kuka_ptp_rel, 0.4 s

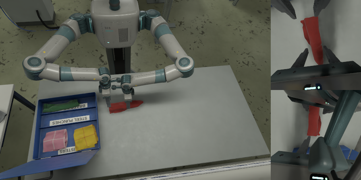R joints 103 28 -112 127 75 -73 11, 525 -97 981, 26 0 -97, 97 0 26, 49. L joints 96 20 -109 115 81 -73 7, 519 33 932, 10 1 -99, -99 -1 -10, 70. Torso joints 751. Base. Camera 980 -5 2045, -45 8 -89, 11 99 4

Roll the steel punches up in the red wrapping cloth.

R: PTP_REL {A1 0.03, A2 0.04, A3 -0.15, A4 0.53, A5 -0.90, A6 -0.28, A7 0.70}
L: PTP_REL {A1 -2.14, A2 -0.34, A3 -1.09, A4 -0.80, A5 -2.50, A6 0.82, A7 0.42}
